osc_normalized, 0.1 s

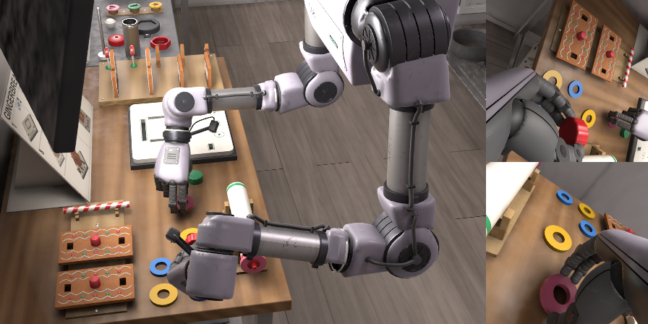R 332 -172 887, -1 0 -100, 33 95 0, 46, tips 15 17 124, 23 78 125, 5 77 125, -11 41 61, -27 38 56. L 347 132 1033, -36 -91 -21, -57 4 82, 31, tips 15 -24 124, 23 -70 125, 5 -70 125, -12 -43 56, -28 -40 50. Base. Camera 459 1032 1926, -17 -77 -61, -98 22 0

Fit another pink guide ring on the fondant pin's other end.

[-0.021, -0.002, 0.057, 0.031, 0.073, -0.065, 0.35, 0.000, 0.000, 0.000, 0.000, 0.000, 0.000, 0.000, 0.000, 0.000, 0.000, 0.000, 0.000, 0.000, 0.003, -0.007, 0.000, 0.000, 0.000, 0.000, 0.000, 0.000, 0.68, 0.000, 0.000, 0.000, 0.000, 0.000, 0.000, 0.000, 0.000, 0.000, 0.000, 0.000, 0.000, 0.000, 0.000, 0.000, 0.000, 0.000, 0.000]
